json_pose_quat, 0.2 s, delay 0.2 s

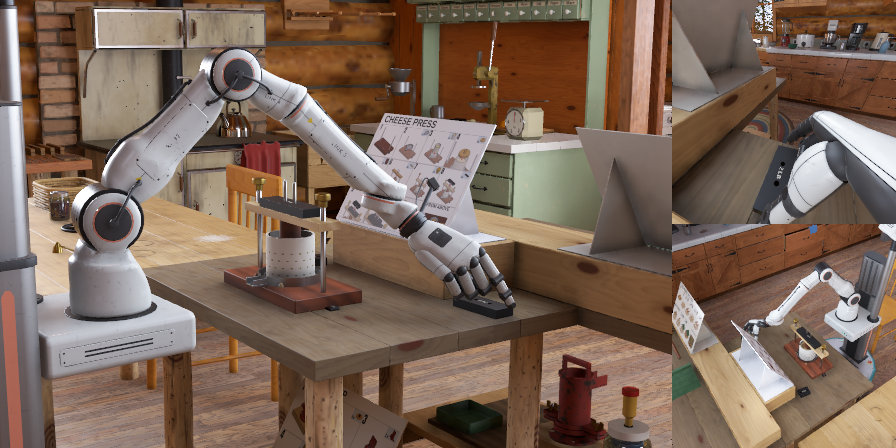R 767 -272 39, 54 -1 -84, -2 -100 0, 99, tips 21 -16 175, 22 148 176, 9 62 106, -14 57 94, -30 55 85. Base. Camera -691 -1715 567, 59 79 -18, 80 -60 0
{"arm": {"position": [0.767, -0.272, 0.039], "rotation": [0.003, 0.959, -0.009, 0.282], "gripper": 0.099, "thumb": [0.021, -0.016, 0.175], "index": [0.022, 0.148, 0.176], "middle": [0.009, 0.062, 0.106], "ring": [-0.014, 0.057, 0.094], "little": [-0.030, 0.055, 0.085]}, "base": [0.000, 0.000, 0.000]}

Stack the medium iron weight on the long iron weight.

{"arm": {"position": [0.767, -0.272, 0.021], "rotation": [0.003, 0.959, -0.009, 0.283], "gripper": 0.094, "thumb": [0.021, -0.011, 0.176], "index": [0.022, 0.145, 0.177], "middle": [0.008, 0.062, 0.106]}}
